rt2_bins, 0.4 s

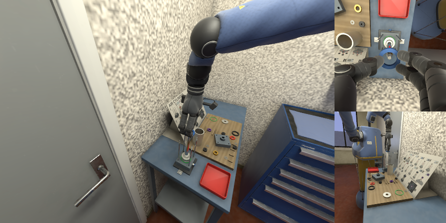R 557 -3 256, -1 1 -100, -94 35 1, 24, tips 0 -24 176, 15 23 178, -15 23 178. Base. Camera 143 14 619, 81 17 -55, 20 -98 0

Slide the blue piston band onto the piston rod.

0 128 128 101 128 128 128 240 128 128 128 128 128 128 128 128 128 128 128 128
